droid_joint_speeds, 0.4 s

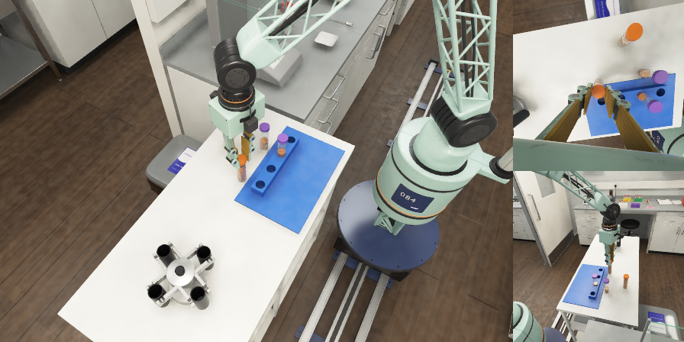R joints 49 24 106 0 49 58, 482 -525 138, 0 0 -100, -96 30 0, 32. Torso joints 6. Base. Camera 992 -169 982, -48 -28 -83, -51 86 0

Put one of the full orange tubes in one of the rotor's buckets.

[-0.07, -0.10, -0.23, 0.00, 0.32, 0.07, 0.86, 0.000, 0.000, 0.000, 0.000]
